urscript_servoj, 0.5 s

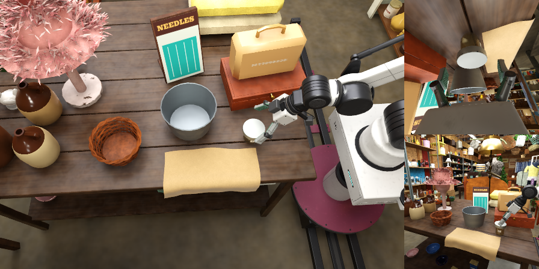R joints 7 -6 135 0 58 0, 506 -60 105, 53 -7 -85, 13 99 0, 112. Torso joints 149. Camera 720 436 1041, -2 -45 -89, -100 6 -1
servoj([0.1225, -0.0961, 2.3618, -0.0058, 1.0087, 0.0080])
rq_move(29)
set_torso([0.149])

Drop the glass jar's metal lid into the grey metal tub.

servoj([0.1229, 0.0521, 2.5209, -0.0001, 1.0091, -0.0026])
